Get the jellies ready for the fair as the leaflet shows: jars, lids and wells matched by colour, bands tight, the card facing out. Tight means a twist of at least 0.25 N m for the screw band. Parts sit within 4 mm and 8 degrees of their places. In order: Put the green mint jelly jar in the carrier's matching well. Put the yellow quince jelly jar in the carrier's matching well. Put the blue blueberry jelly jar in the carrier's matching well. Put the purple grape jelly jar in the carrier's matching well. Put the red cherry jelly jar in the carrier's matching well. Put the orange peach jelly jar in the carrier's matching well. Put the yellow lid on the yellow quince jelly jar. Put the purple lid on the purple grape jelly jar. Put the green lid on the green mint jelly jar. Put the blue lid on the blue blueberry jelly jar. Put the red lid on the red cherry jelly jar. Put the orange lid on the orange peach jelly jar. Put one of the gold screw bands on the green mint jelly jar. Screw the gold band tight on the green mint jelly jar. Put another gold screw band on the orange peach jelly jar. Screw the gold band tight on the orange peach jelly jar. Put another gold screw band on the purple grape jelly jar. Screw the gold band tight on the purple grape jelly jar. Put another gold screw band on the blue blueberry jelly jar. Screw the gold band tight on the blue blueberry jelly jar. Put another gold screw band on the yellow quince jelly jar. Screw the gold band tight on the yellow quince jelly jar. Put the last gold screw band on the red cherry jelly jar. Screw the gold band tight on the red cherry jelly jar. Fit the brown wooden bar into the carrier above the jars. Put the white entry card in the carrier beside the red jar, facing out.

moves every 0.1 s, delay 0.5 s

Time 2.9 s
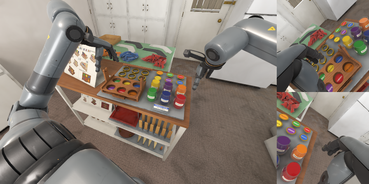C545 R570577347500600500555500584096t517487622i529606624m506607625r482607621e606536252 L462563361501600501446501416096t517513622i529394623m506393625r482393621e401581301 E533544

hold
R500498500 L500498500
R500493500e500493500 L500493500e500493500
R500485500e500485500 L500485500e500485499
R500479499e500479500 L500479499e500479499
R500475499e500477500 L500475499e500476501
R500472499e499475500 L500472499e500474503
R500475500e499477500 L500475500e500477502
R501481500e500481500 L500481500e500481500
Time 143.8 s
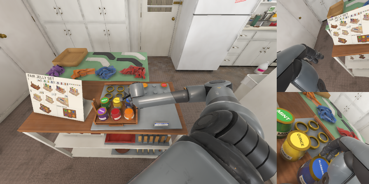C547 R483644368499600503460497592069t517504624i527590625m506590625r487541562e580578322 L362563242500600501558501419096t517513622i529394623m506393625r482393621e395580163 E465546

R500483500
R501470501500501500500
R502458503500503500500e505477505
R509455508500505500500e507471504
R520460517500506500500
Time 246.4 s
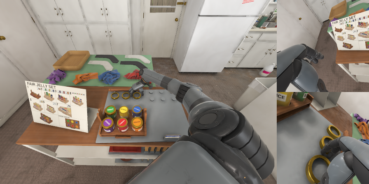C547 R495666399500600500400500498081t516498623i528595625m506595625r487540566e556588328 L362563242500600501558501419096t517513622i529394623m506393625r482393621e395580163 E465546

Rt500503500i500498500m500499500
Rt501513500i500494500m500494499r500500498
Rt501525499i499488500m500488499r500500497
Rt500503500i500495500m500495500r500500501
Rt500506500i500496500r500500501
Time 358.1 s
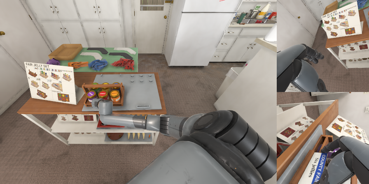C547 R432656368505567574400502505060t517495624i528599626m506544568r487541561e537615304 L362562242500600501558501419096t517513622i529394623m506393625r482393621e395580163 E465546

hold
hold
Rt500501500i500499500
Rt500499500i500501500
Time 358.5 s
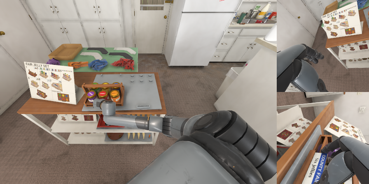C547 R432656368501568574400496504060t517495624i528598626m506544568r487541561e539616304 L362562242500600501558501419096t517513622i529394623m506393625r482393621e394580163 E465546

Rt500499500i500502500
Rt500498499i500503499
Rt500498499i500503499
Rt500495498i500503499m500500502r500500501
Rt500495499i500503499m500500504r500499503
Ri500503499m500500505r500499504
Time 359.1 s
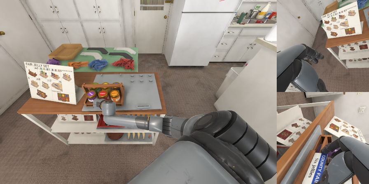C547 R432656368501568574400496504061t517494624i528598626m506544568r487541561e539616304 L362562242500600501558501419096t517513622i529394623m506393625r482393621e395580163 E465546

Rm500500504r500500504
Rt500499500i500502500
hold
Rm500500501r500500501
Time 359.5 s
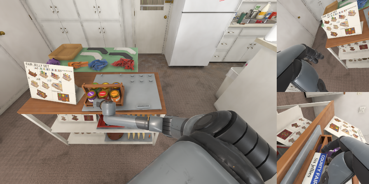C547 R432656368501568574400496504065t517491623i529601625m506544569r487541561e539616303 L362562242500600501558501419096t517513622i529394623m506393625r482393621e394580163 E465546

hold
hold
hold
R501498500
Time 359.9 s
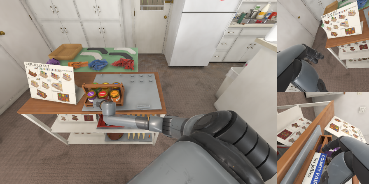C547 R432656368501568574400496504071t516488622i529605624m506544574r487541566e539616303 L362562242500600501558501419096t517513622i529394623m506393625r482393621e395580163 E465546

R503490497
R507480495499500500500
R518474493495502501500
R531474493491504502500
R539478494487506502500
R543483497484507503500
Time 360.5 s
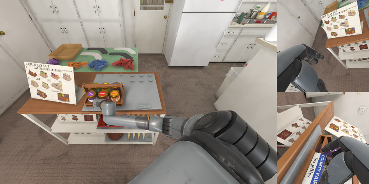C547 R432656368501568574400496504070t516487622i529603624m506544575r487541567e539616304 L362562242500600501558501419096t517513622i529394623m506393625r482393621e395580163 E465546

R544487499482507503500
R544487500482507503500e535486503
R544487503482507503500e534484503
R545486506482507503500
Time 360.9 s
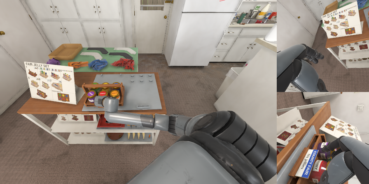C547 R440646365501573569400495507070t516487622i529603624m506544575r487541567e548615305 L362562242500600501558501419096t517513622i529394623m506393625r482393621e395580163 E465546

R545486509482507503500
R545486511481508502500
R544486512481508502500
R542487511483507503500
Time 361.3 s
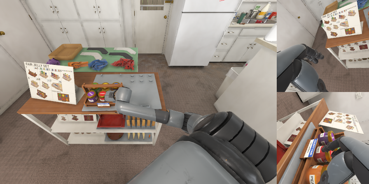C547 R459640363503587549402493518070t516487622i529603624m506544575r487541567e563611305 L362562242500600501558501419096t517513622i529394623m506393625r482393621e395580163 E465546

R536489510485506503500
R528492508489504502500
R515496504494502501500
hold
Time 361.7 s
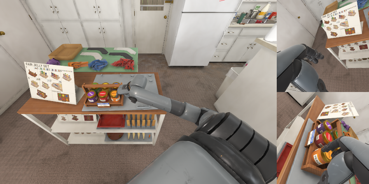C547 R478634366503597523405496529070t516487622i529603624m506544575r487541567e577603306 L362562242500600501558501419096t517513622i529394623m506393625r482393621e394580163 E465546

R500500500
hold
hold
hold
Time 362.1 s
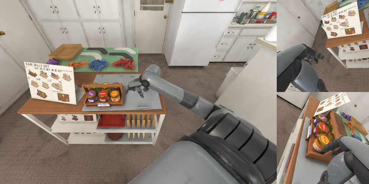C547 R493630369500600502407499538070t516487622i529603624m506544575r487541567e584598305 L362562242500600501558501419096t517513622i529394623m506393625r482393621e394580163 E465546

hold
hold
hold
hold
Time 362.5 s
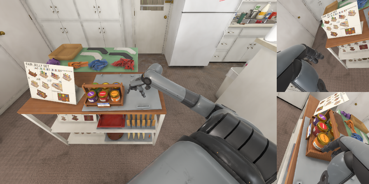C547 R494629369500600500408500538070t516487622i529603624m506544575r487541567e585597305 L362562242500600501558501419096t517513622i529394623m506393625r482393621e395580163 E465546

hold
hold
hold
hold
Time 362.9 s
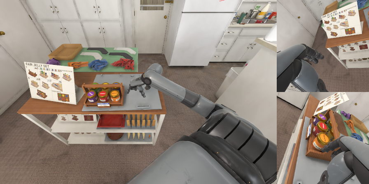C547 R494629369500600500408500538070t516487622i529603624m506544575r487541567e585597305 L362562242500600501558501419096t517513622i529394623m506393625r482393621e395580163 E465546

hold
hold
hold
hold
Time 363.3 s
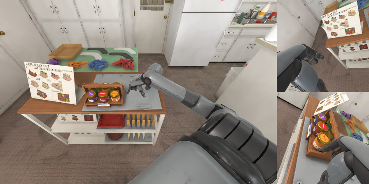C547 R494629369500600500408500538070t516487622i529603624m506544575r487541567e585597305 L362562242500600501558501419096t517513622i529394623m506393625r482393621e395580163 E465546

done
